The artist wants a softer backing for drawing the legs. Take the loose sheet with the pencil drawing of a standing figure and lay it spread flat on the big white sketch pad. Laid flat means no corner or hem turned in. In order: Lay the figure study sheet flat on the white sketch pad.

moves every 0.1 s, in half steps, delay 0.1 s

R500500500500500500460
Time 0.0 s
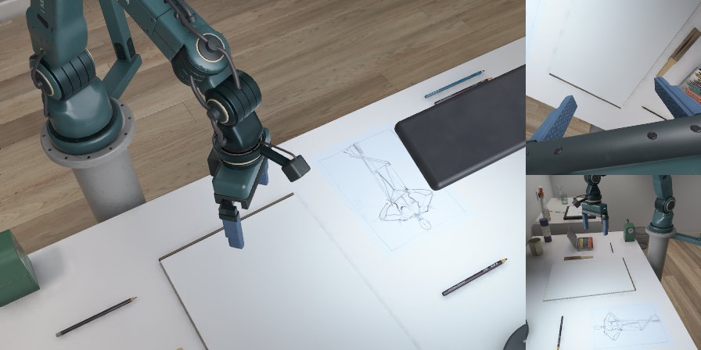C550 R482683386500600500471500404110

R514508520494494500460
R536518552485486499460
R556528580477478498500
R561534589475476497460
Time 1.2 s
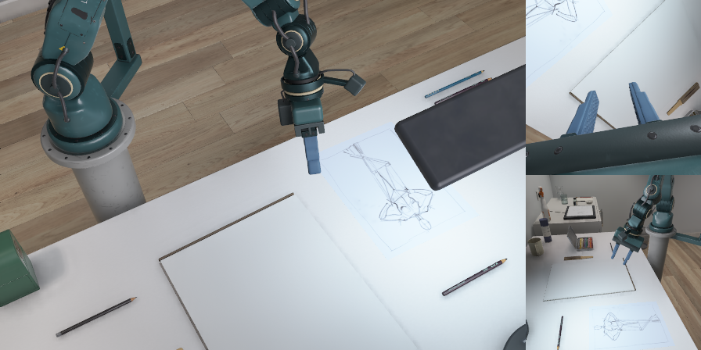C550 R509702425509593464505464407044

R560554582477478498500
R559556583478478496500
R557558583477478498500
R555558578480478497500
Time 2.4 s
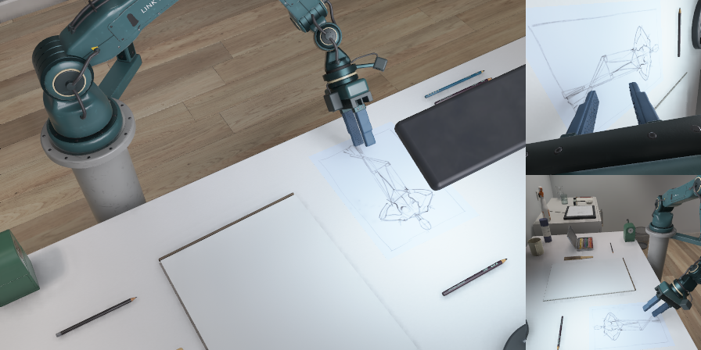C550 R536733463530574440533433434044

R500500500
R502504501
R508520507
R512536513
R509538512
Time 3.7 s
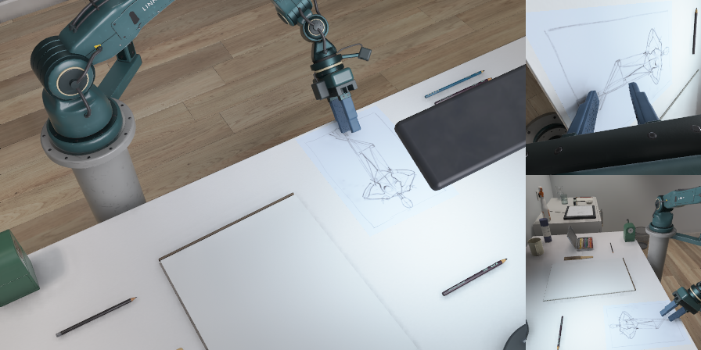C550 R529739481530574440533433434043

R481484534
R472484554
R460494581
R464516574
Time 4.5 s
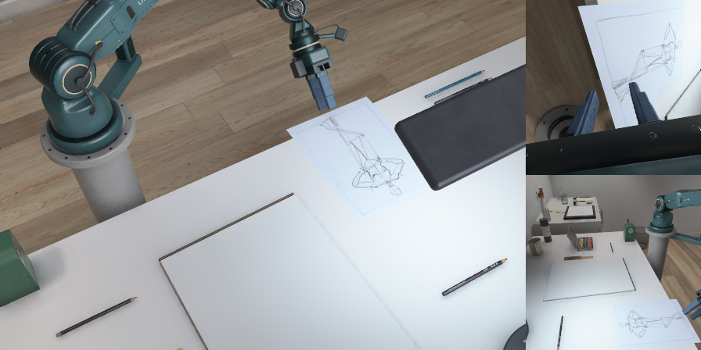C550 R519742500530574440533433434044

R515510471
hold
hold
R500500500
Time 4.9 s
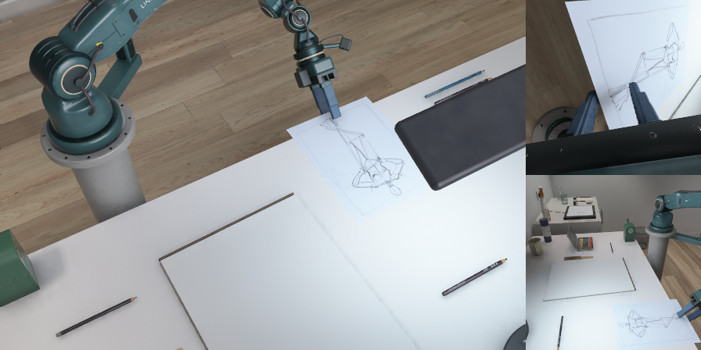C550 R522744495530574440533433434044

hold
R501500498500500500460
R501486496500500500460
R503464491500500500460
R506452489500500500469
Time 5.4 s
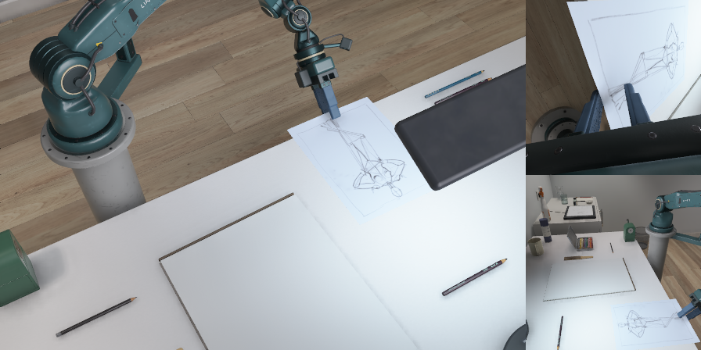C550 R522743495530574440533433434021

R506458489
R503472491
R503478492
R504474495
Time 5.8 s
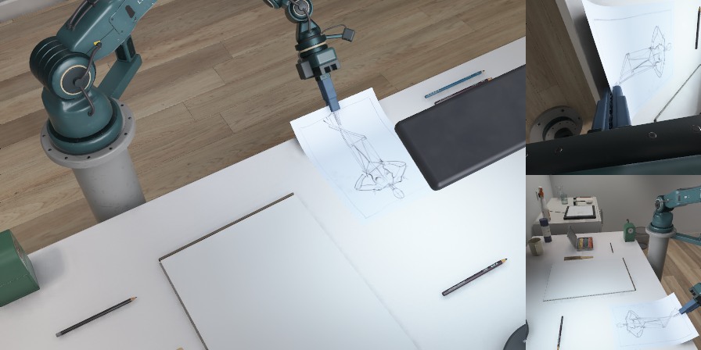C550 R523736493530574440533433434002

R505468493
R506456489
R508442484
R507448486
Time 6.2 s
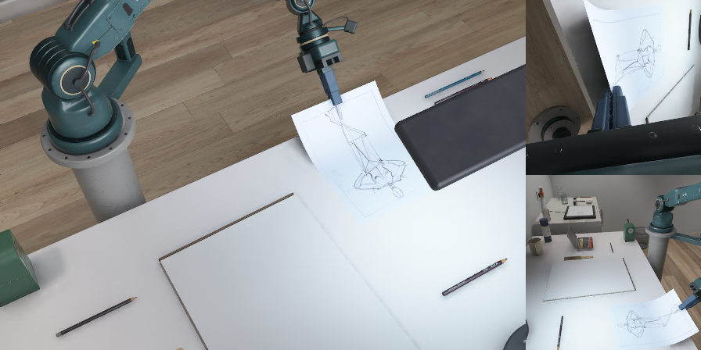C550 R524729491530574440533433434002

R503468491
hold
hold
hold
R511460483
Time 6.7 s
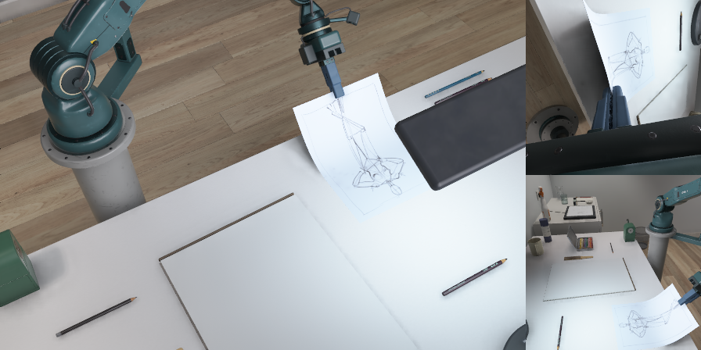C550 R524723489530574440533433434002

R520418463
R526390446
R527390444
R528392440
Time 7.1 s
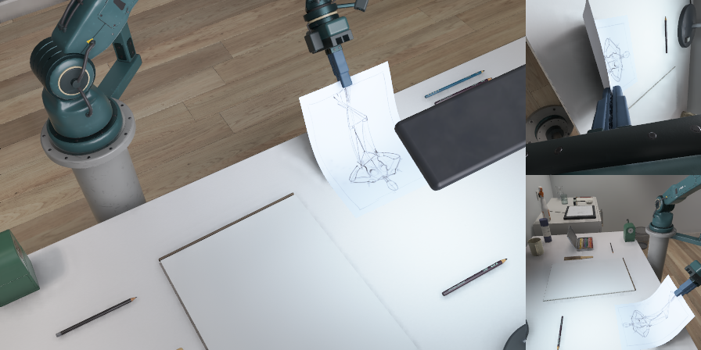C550 R528709482530574440533433433002

R530394441
R530394441
R530394441
R530396436
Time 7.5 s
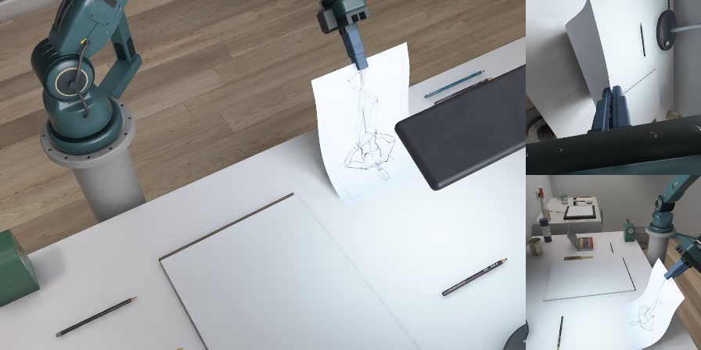C550 R534688471530574440534433433002

R529402427
R522414417
R512426404
R494446395
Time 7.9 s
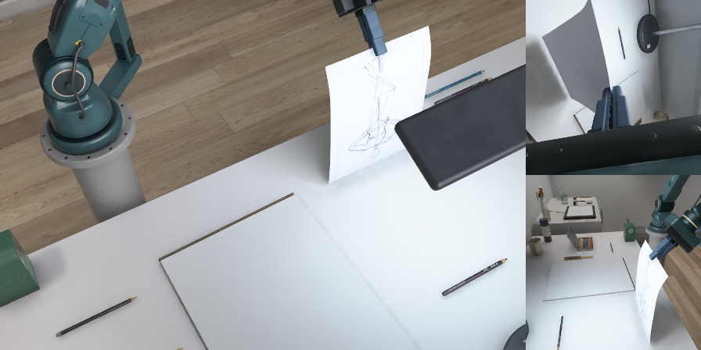C550 R538670457530574440533433433002

R480464386498498499500
R471482383
R469494380
R468500378498500499500
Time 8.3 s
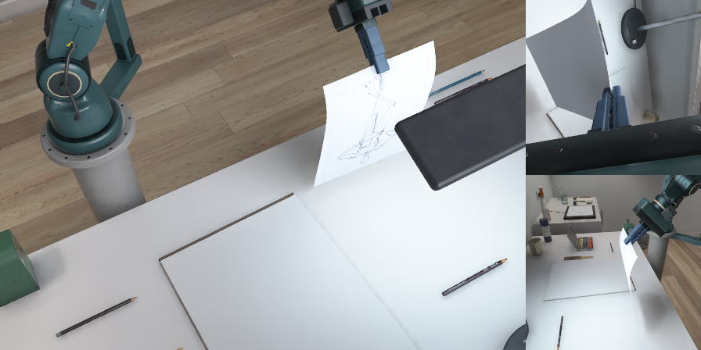C550 R535664436531574440534433434002

R468500378
R468500378498498499500
R470500378
R470502378498498499500
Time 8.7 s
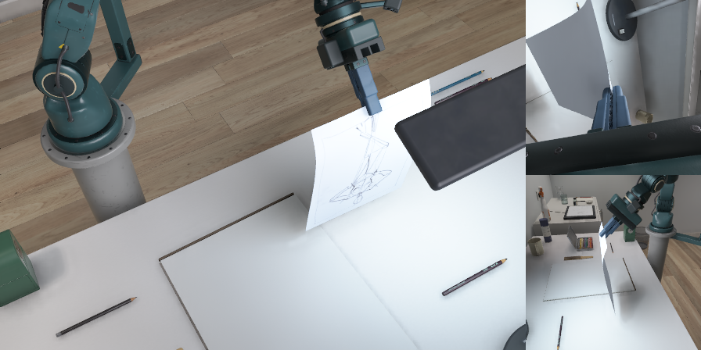C550 R529664412531573440534432435002

R469502380
R468502379
R469500380499498497500
R469502380
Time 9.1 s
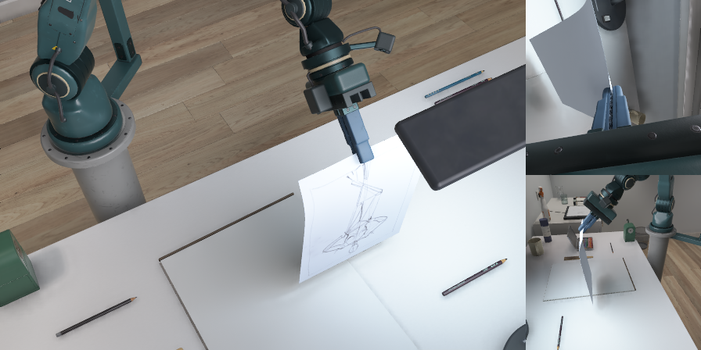C550 R523665389532573440534432436002

R470502378
R470502378498500499500
R470504378
R469502380498498499500
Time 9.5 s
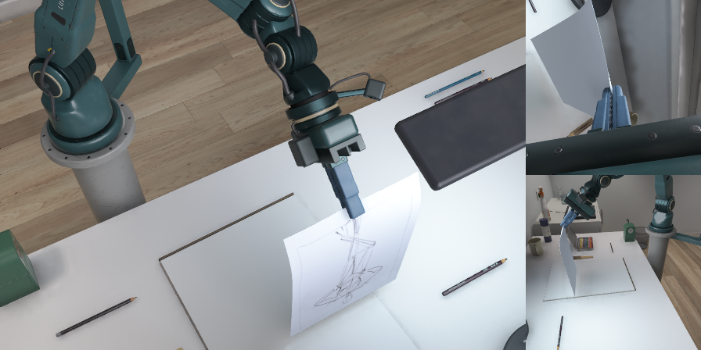C550 R518665366533572439534431436002

R467508386
R467528422
R468554471
R462568529503500503500
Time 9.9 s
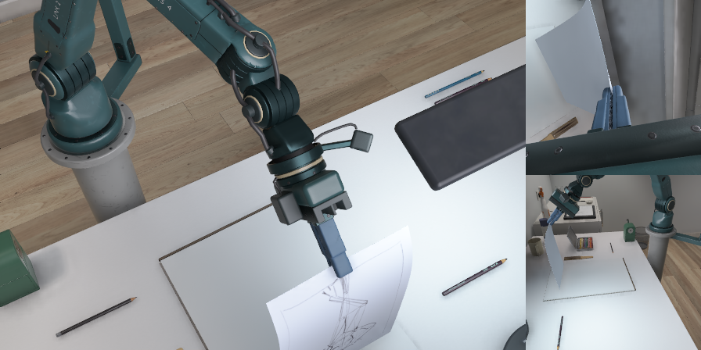C550 R512668347534572440535431437002

R453568570507500505500
R447566591512500507500
R448570596516500508500
R449574592519500511500
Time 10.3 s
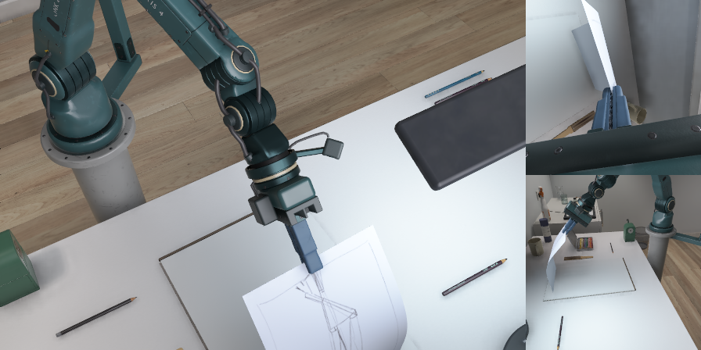C550 R503682360531576443537435433002

R451580593521500512500
R451588588523500513500
R454592585525500513500
R456594580527500514500
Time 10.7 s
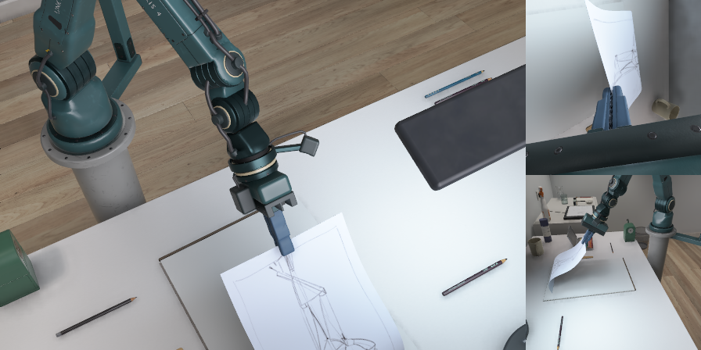C550 R493697377525585454541448425002

R457598578528500517500
R462598569530500517500
R465596560534500519500
R474586548535500519500
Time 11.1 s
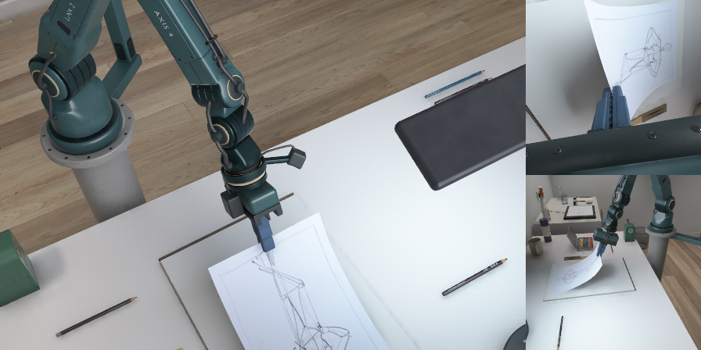C550 R486715391516594471546467418002

R477576539535500519500
R485568531532500518500
R487562525527500514500
R492540516516500508500
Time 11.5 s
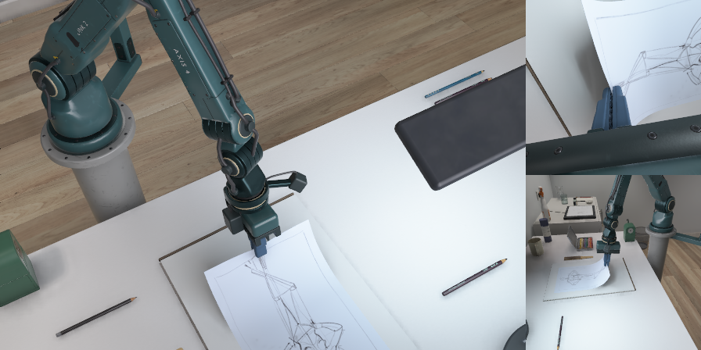C550 R482730398504600492548491413002

hold
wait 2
R500500500500500500540
R500500500500500500540
R500500500500500500540
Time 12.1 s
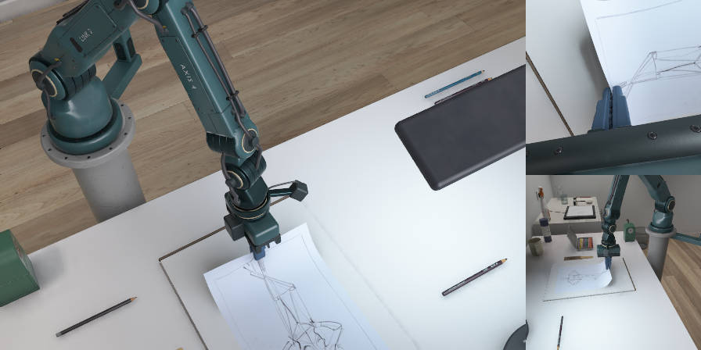C550 R481733400502600497548496412002

R500500500500500500540
R500500500500500500540
R500500500500500500540
R500500500500500500527
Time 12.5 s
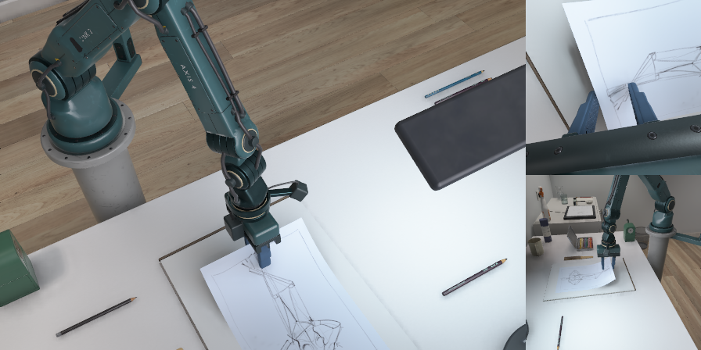C550 R481734400502600497548496412042

hold
hold
hold
hold
